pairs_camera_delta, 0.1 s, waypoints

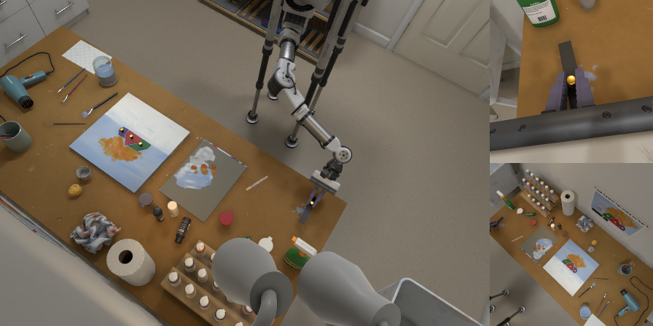R 264 158 1344, -49 85 18, -84 -52 19, 13. Base. Camera 2065, 9 -45 -89

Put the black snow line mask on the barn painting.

position x=-39 y=-39 z=-3 rotation rx=+0.9 ry=-4.4 rz=-8.7 grip=-13 | base forward=+0 left=+0 turn_left=+0.0
